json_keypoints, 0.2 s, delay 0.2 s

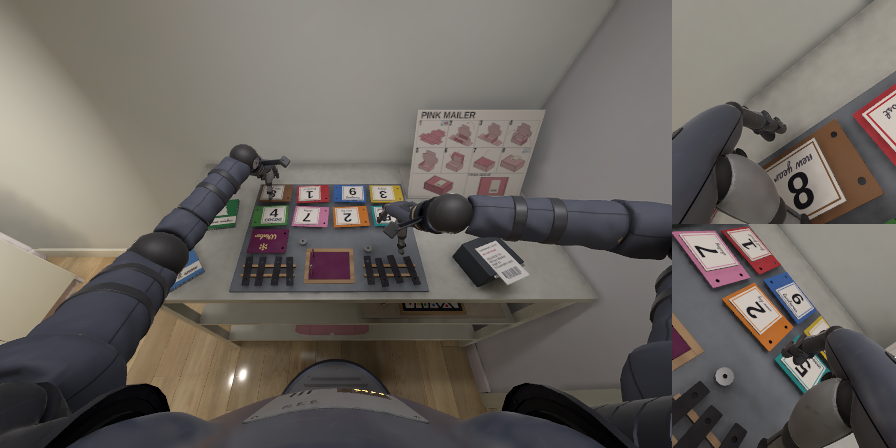R 479 -151 118, 1 1 -100, 94 35 1, 96, tips 15 -8 124, 23 102 125, 6 103 125, -10 40 67, -21 39 59. L 739 230 56, 1 0 -100, -100 -1 -1, 96, tips 15 8 124, 23 -102 125, 6 -103 125, -10 -40 66, -21 -39 59. Base. Head 0 52. Camera 125 0 616, 61 0 -79, 0 -100 0
{"right": {"points": [478.2, -151.7, 238.2, 424.9, -171.0, 117.6, 533.6, -131.0, 118.8], "thumb": [15.2, -8.5, 124.2], "index": [23.2, 102.1, 125.4], "middle": [5.9, 102.7, 125.3], "ring": [-9.8, 40.2, 66.5], "little": [-21.5, 39.3, 59.3]}, "left": {"points": [737.8, 230.2, 176.0, 681.0, 229.7, 55.5, 796.7, 230.5, 56.5], "thumb": [15.2, 8.4, 124.2], "index": [23.2, -102.1, 125.4], "middle": [5.9, -102.6, 125.3], "ring": [-9.7, -40.2, 65.7], "little": [-21.4, -39.4, 59.1]}, "base": [0.0, 0.0, 0.000], "head": [-0.001, 0.909]}

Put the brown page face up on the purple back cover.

{"right": {"points": [478.0, -151.9, 238.2, 425.1, -171.0, 117.6, 533.1, -131.3, 118.8], "thumb": [15.1, -7.8, 124.0], "index": [23.2, 101.6, 125.3], "middle": [5.9, 103.3, 125.3], "ring": [-9.8, 41.0, 66.1], "little": [-21.3, 39.4, 59.2]}, "left": {"points": [737.2, 230.2, 149.4, 680.9, 229.6, 28.9, 795.8, 230.5, 30.0], "thumb": [15.1, 7.8, 124.0], "index": [23.2, -101.6, 125.3], "middle": [5.9, -103.2, 125.3], "ring": [-9.7, -40.2, 65.6], "little": [-21.2, -39.5, 59.1]}, "head": [-0.001, 0.907]}
